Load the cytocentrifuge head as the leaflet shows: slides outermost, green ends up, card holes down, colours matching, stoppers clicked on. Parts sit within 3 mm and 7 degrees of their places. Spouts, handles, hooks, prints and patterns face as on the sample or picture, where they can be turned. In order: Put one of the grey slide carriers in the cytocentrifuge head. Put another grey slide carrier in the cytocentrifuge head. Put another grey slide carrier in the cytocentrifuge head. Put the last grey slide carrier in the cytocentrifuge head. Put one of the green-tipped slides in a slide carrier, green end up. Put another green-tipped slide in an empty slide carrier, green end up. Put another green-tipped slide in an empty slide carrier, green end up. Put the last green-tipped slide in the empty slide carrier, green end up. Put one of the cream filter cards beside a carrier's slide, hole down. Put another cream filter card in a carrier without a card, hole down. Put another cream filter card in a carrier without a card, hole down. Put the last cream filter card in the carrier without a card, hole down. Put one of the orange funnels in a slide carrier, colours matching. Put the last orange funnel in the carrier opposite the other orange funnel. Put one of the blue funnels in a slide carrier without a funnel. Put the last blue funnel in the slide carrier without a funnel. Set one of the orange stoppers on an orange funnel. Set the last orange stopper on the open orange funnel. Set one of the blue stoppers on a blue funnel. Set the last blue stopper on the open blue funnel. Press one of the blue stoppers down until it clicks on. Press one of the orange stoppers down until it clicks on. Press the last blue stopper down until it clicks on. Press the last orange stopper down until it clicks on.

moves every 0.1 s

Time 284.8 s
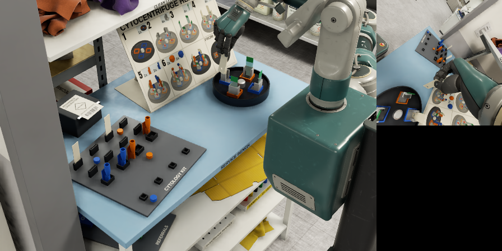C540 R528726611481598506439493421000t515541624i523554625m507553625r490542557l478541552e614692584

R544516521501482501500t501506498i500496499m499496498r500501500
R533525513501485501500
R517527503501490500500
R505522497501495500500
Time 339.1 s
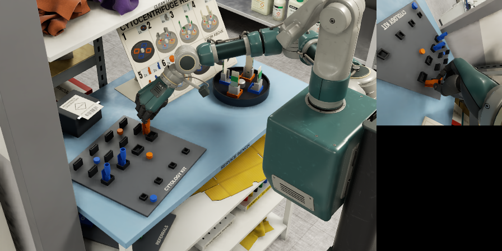C540 R467760569471592525435500424002t515535624i516560625m507544572r490540564l479539558e574699584

R500489498m500500497r500500497l501501497
R500480499i502490497m500500497r500500497
R506475504500503501500m500500497r500500497l500500498e507487503
R517478512500509501500m500500497r500500497l500500498e521483506
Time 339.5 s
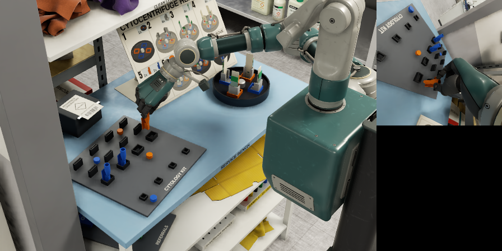C540 R467754569471592525435500424002t515535625i516560625m507544568r491540560l479540555e576696585

R528484521499514502500m500500497l500500498
R535488527498517502500m500500497r500501497l500501498
R538489530498519502500
R539492530498520502500m500501497l500501498
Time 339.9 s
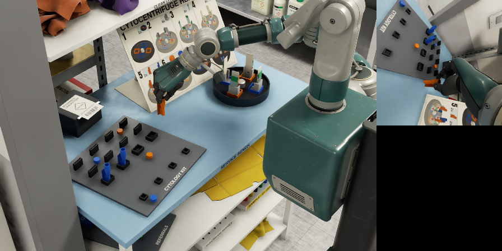C540 R480748580474592529419496441002t515535625i516560625m507544565r491541557l479541552e591691587

R539492530499519503500i501490497r499501499
R539493530499519503500e544493496
R540493530499519503500
R540493530499519503500r500502499
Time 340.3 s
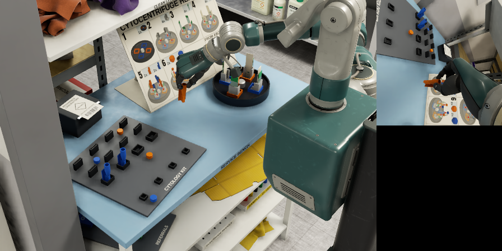C540 R496745593479592534407492465002t515535625i516560625m507545563r490542556l478541551e609689585

R540494531499519503500
R539493531499519503500
R539493531500519503500
R539493530500519503500
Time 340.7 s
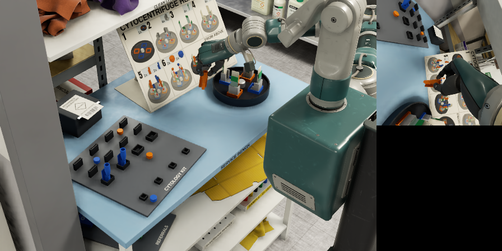C540 R512743606484591537401487490002t515535625i516560625m507545563r490543556l478541551e624689581

R539494530500519502500
R539493530500519503500
R539494530501519503500
R540495531501519503500
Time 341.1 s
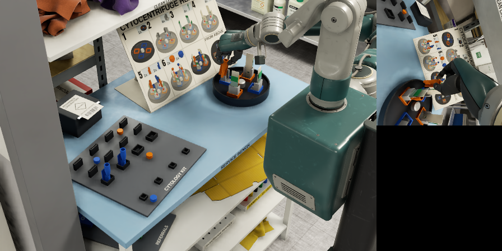C540 R526741617490591540402483513002t515535625i516560625m507545563r490543556l478541551e635688575

R539497531501519502500
R538499530501519502500
R532503526501516502500
R523507520501512502500
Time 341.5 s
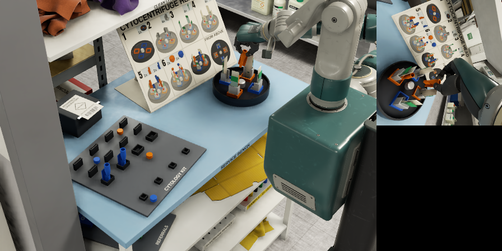C540 R543741631498590543411479540002t515535625i516560625m507545563r490543556l478541551e642687571

R513510512501508501500
R506509505
R502506501
R500503499
